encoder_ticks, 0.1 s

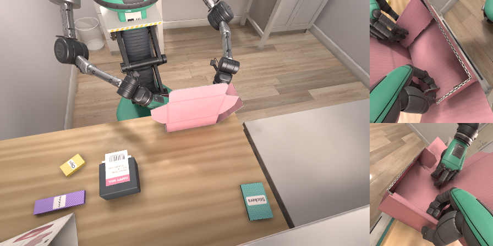R joints 46 19 -41 78 65 -65 -50, 552 -13 800, 12 6 -99, 21 97 9, 26, tips 16 25 123, 21 65 125, 4 68 125, -13 63 122, -26 65 109. L joints 52 35 -48 75 67 -70 -69, 579 198 779, 24 28 -93, -6 96 27, 18, tips 16 -50 120, 24 -65 124, 5 -100 125, -12 -70 122, -27 -72 109. Torso joints 248. Base. Camera 980 -137 1447, -48 24 -84, 37 93 5
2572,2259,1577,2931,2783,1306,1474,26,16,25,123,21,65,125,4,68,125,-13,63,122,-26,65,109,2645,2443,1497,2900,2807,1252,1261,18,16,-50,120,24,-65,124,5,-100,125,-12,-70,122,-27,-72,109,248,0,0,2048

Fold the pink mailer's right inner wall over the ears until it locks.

2592,2241,1549,2884,2748,1296,1485,20,16,29,123,21,62,124,4,68,125,-13,60,121,-28,64,109,2646,2435,1488,2883,2801,1249,1256,2,19,-64,113,23,-60,123,7,-102,125,-12,-70,122,-27,-72,109,247,0,0,2048
